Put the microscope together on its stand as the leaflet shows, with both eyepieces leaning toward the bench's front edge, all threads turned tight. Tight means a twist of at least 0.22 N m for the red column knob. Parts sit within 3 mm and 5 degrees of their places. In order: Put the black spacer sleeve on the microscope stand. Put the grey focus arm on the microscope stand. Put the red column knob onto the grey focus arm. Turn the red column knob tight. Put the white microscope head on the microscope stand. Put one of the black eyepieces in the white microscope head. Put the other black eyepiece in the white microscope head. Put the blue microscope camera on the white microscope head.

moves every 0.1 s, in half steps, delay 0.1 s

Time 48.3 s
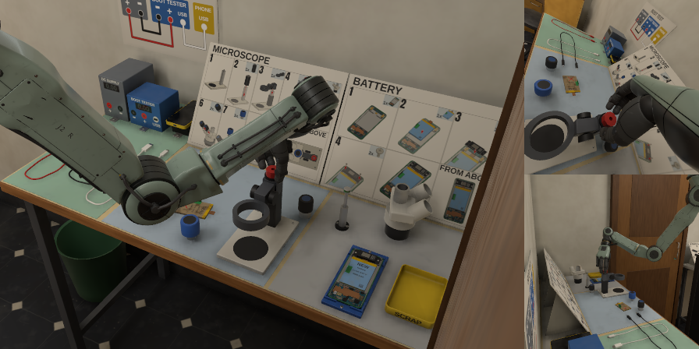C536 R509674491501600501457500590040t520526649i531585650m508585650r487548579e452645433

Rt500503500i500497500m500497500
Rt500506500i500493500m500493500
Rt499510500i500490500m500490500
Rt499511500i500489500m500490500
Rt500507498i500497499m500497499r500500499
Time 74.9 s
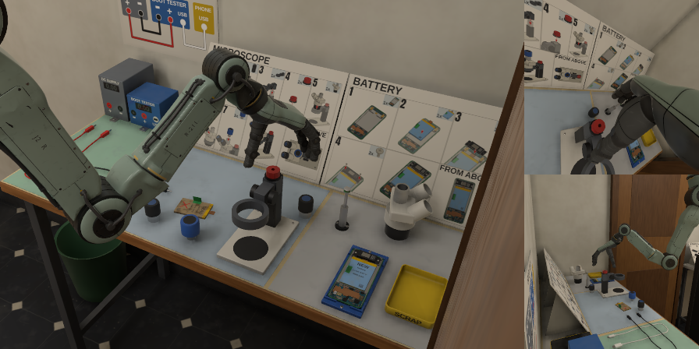C536 R513663491500600500592500540115t520487648i527625649m505626650r484626646e429655432

R576456493499470502500
R581460494500466500500
R580460495500466500500
R578460494500466500500
R578458494503466500500
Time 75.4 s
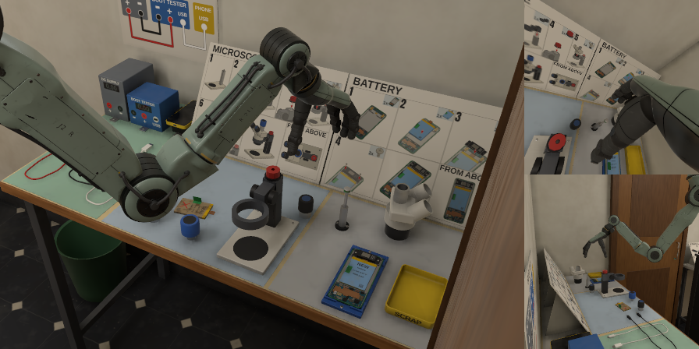C536 R534651489499600499575501566115t520487648i527625649m505626650r484626646e450646436

R578456494503468500500
R578456494501468498500
R575456495501466498500
R572456495501466498500
R572458495501468498500
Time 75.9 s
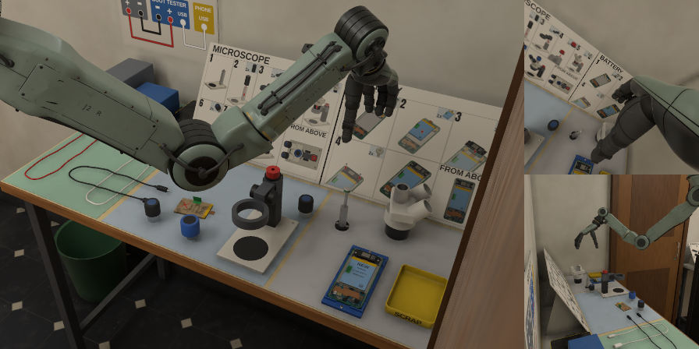C536 R556639488499600500549501587115t520487648i527625649m505626650r484626645e473629436

R567462496501472498500
R562464495501478498500
R557466496501482498500
R554468497501486498500
R551472497501490498500
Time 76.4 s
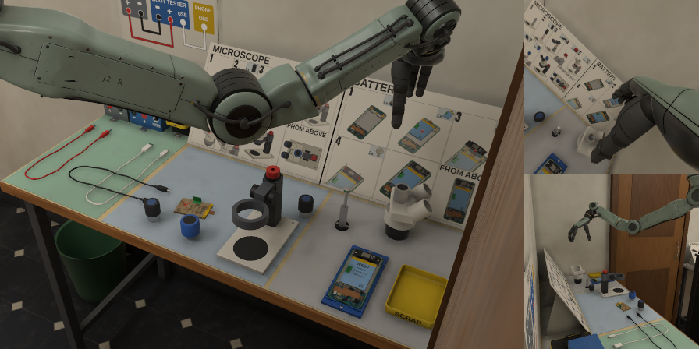C536 R573629486499600500527500596115t520487648i527625649m505626650r484626645e491604436

R543476499501494498500
R533480499
R520488500
R508494499
R502500501498500499500
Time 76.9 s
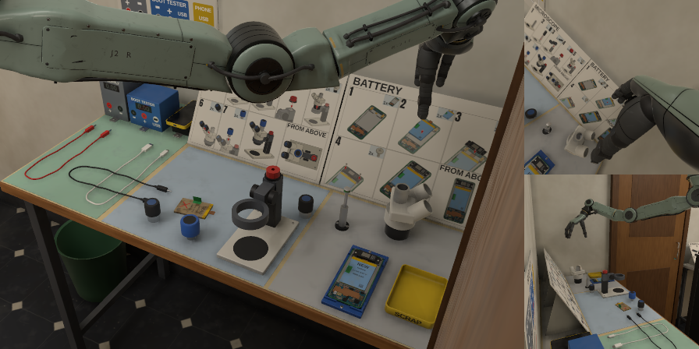C536 R582624485499600500523500597115t520487648i527625649m505626650r484626645e499585435

hold
R500500500
hold
hold
hold
R500498500
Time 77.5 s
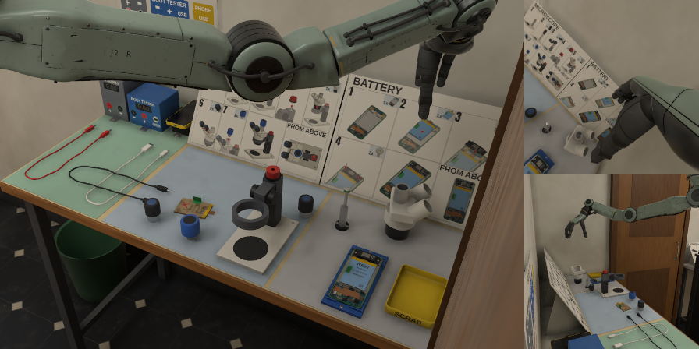C536 R583624485500600500523500597115t520487648i527625649m505626650r484626645e499585435

hold
hold
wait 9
R499508502e500512500
R499518502e497522500
R500530500e498532499
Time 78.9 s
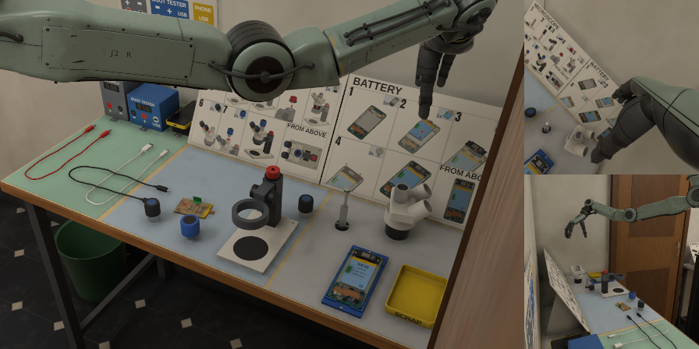C536 R583625485500600500523500597115t520487648i527625649m505626650r484626645e499586435

R500538500e500540500
R500548500e498548499
R500552500e498550499
R500554500e498550499
R500550500e498548499
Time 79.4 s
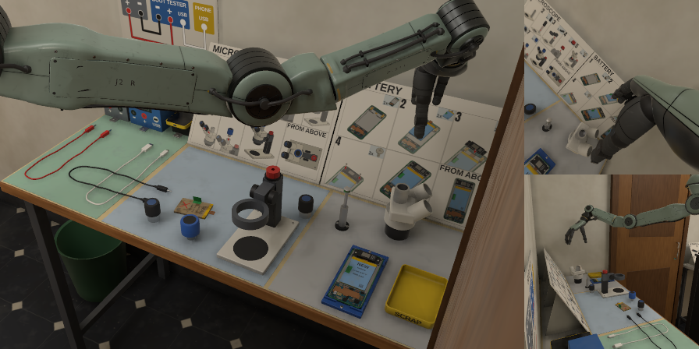C536 R583636485500600500523500597115t520487648i527625649m505626650r484626645e499597435

R500544500e500544500
R500544500e500546500
R500542500e500546500
R500542500e500546500
R500544500e500546500
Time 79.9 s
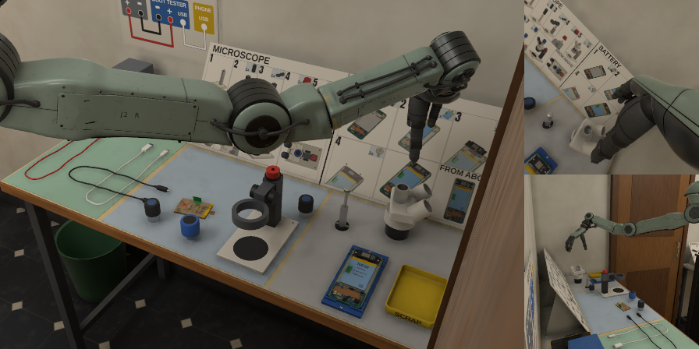C536 R583650485500600500523500597115t520487648i527625649m505626650r484626645e499610435

R500544500e500546500
R500544500e500546500
R500542500e500544500
R500542500e500546500
R500544500e500546500
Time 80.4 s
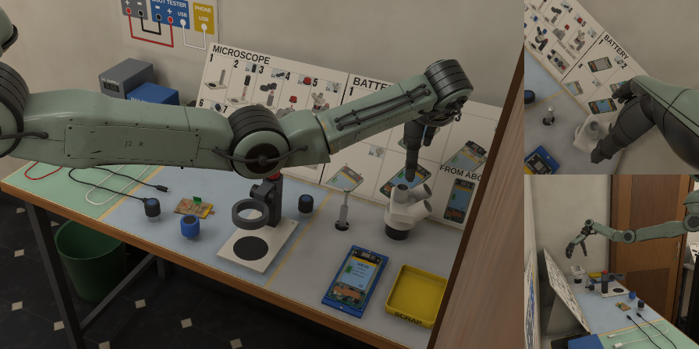C536 R583662485500600500523500597115t520487648i527625649m505626650r484626645e499622435

R499544502e500546500
R499538502e500544500
R500528500e500536500
R500516500
hold
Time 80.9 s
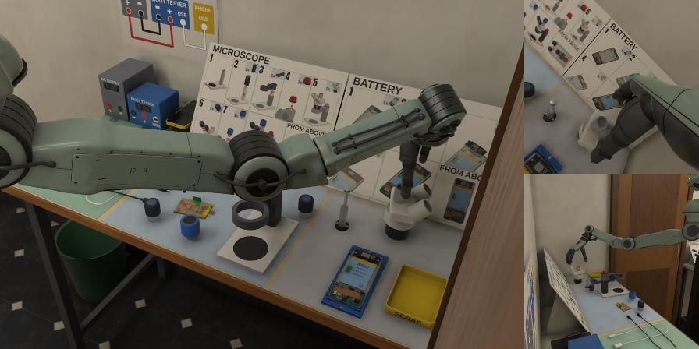C536 R583673485500600500523500597115t520487648i527625649m505626650r484626645e499634435

hold
R498502499
hold
hold
hold
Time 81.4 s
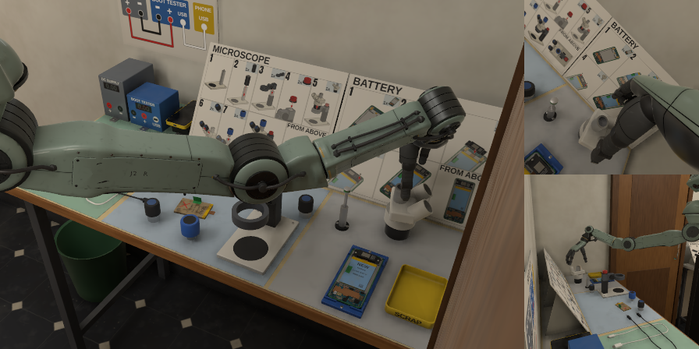C536 R583674485500600500523500597115t520487648i527625649m505626650r484626645e499635435

hold
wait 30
R500518500t500501500i500499501m500498500r500498500
R500540500501500498500
R500556500
R502562501
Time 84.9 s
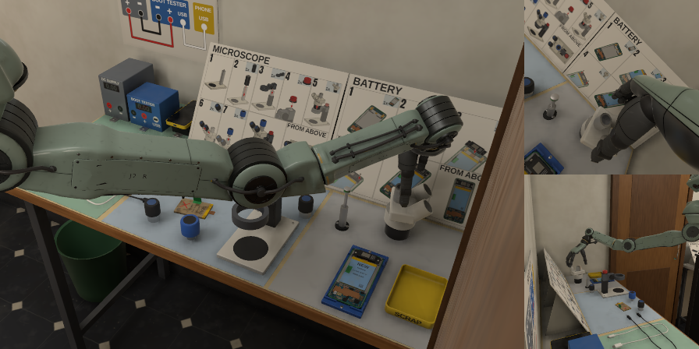C536 R583680485500600500523500597115t520488648i527624649m505624650r484624646e498637435

R500554500
R500542500
R500532500
R500522500
hold
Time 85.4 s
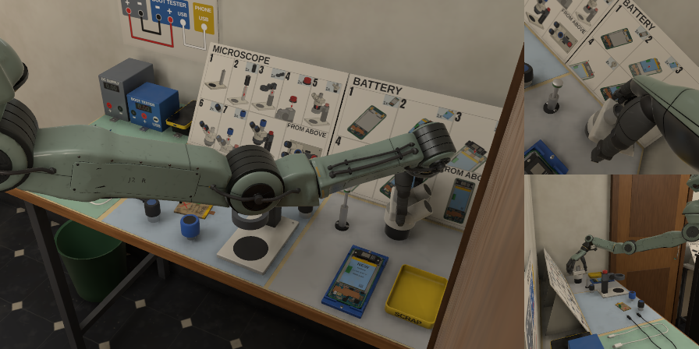C536 R583692485500600500523500597115t520488648i527624649m505624650r484624646e497640435

hold
hold
hold
Rt500508501i500495500m500496500r500497500
Rt500511501i500492500m500493500r500493500
Rt499513501i500490500m500490500r500490500
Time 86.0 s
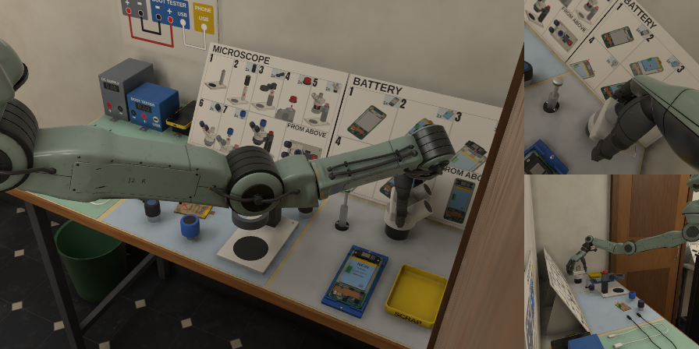C536 R583693485500600500523500597110t520492648i527620650m505622650r484623645e497641435

Rt499511500i500490500m500489500r500489500
R499500502t499499500i500494500m500489500r500490500
Rt500503500i500498500m500499500r500501500
Rt500519501i500492501m500498500r500499500
Rt501537500i500485501m500495500r500498500
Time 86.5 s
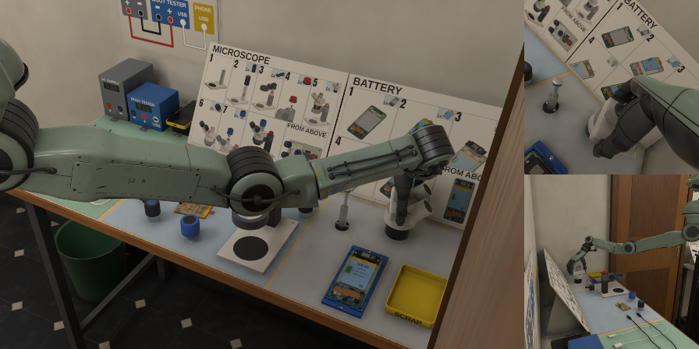C536 R583693486500600500523500597097t520496648i527612649m505612650r484613646e497641435

Rt502546497i500478501m500490500r500495500
Rt502543497i500477501m500489500r500494500
Rt502543497i499475501m500487500
Rt502543496r500493501
R500498500
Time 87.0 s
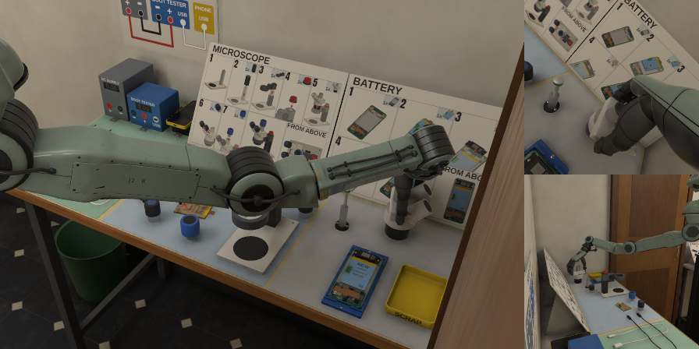C536 R583693485500600500523500597094t520500649i527613650m505613650r483613645e497641435

R500492500
R500486500
R500478500t500542496m501487499r501494500
R500466500
R498456499
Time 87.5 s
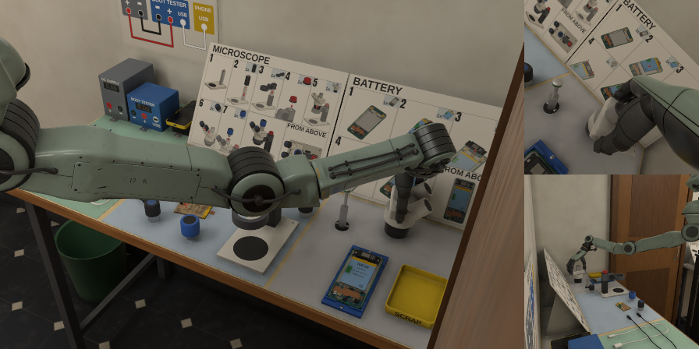C536 R583691486500600500523500597093t521501649i527613650m505614650r483613646e497641435

R498450499
R500456500
R499470502
R497484500
hold
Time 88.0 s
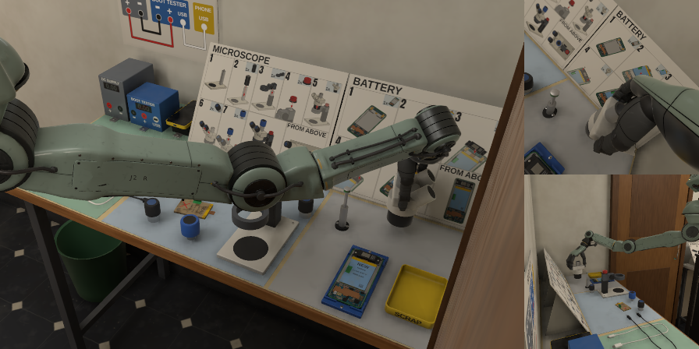C536 R583683486500600500523500597093t521501649i527613650m505614650r483613646e498639435

Rt498542496i500474500r501494500
hold
hold
hold
R498490499
hold
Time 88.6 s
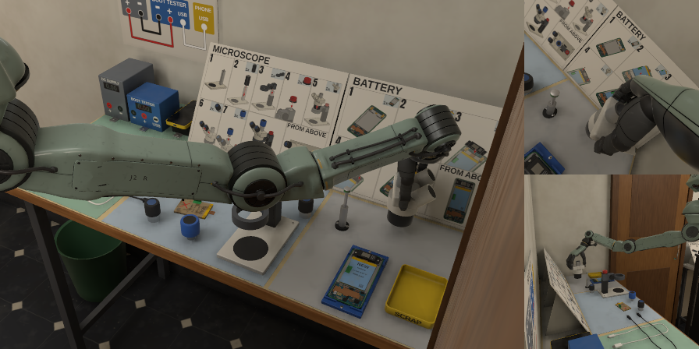C536 R583683486500600500523500597093t520501649i527613650m505614650r484613645e498639435

hold
hold
R496490499
R496482499e500496500
R498474499e500482500
R498464499e500470500
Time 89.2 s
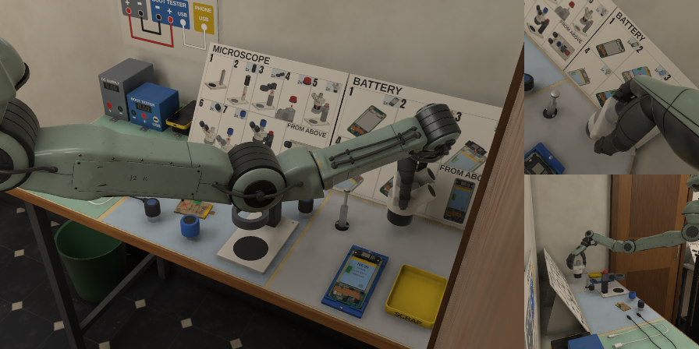C536 R583681485500600500523500597093t520501649i527613650m505614650r484613645e498638435

R498456499e500462500
R498448499e500460500
R497444500e502460501
R497452500e500462500
R498454499e500460500
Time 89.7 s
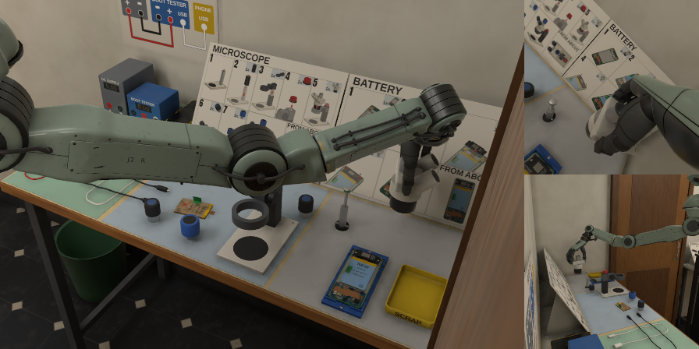C536 R583671485500600500523500597093t520501649i527613650m505614650r484613645e498629435

R498454499e500460500
R498454499e500462500
R498454499e500462500
R498458499e500464500
R498458499e500464500
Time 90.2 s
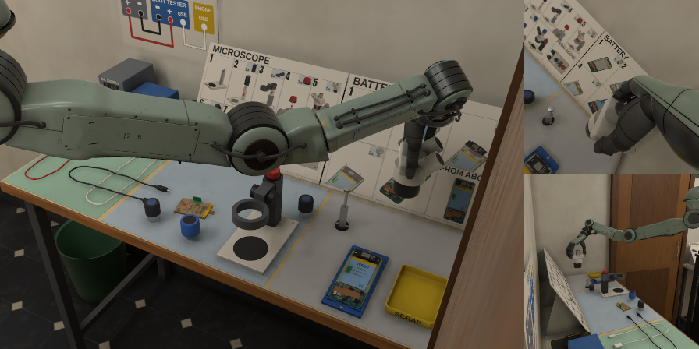C536 R583660485500600500523500597093t520501649i527613650m505614650r484613645e498618435

R497458500e500464500
R497454500e500462500
R498454499e500462500
R498456499e500464500
R498460499e500466500
